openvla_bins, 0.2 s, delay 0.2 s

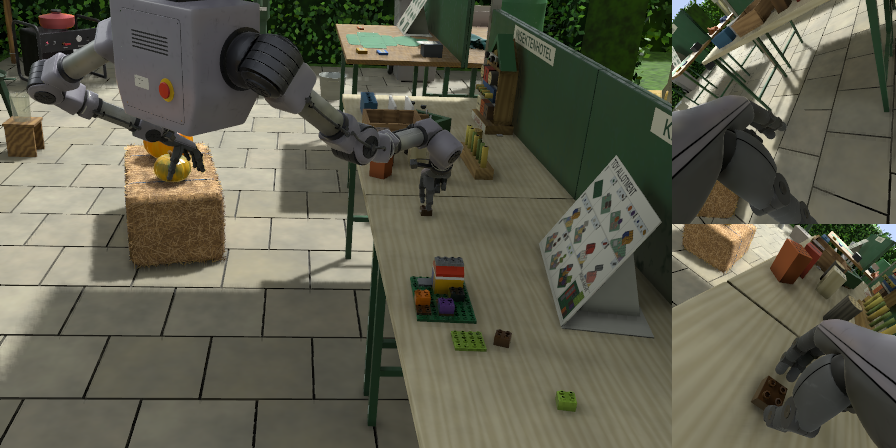R 260 -62 2101, -4 91 40, -6 -40 91, 38, tips 15 20 124, 23 73 126, 5 73 125, -11 40 66, -27 37 60. L -465 -161 2277, -4 91 40, -67 27 -69, 96, tips 15 12 123, 26 -105 124, 5 -106 125, -16 -106 122, -40 -102 103. Base. Camera 819, 4 -91 -40

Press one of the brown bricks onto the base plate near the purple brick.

128 130 129 128 128 128 72 128 130 128 127 125 128 128 126 128 128 128 128 128 128 128 128 128 128 128 128 128 255 128 128 128 128 128 128 128 128 128 128 128 128 128 128 128 128 128 128
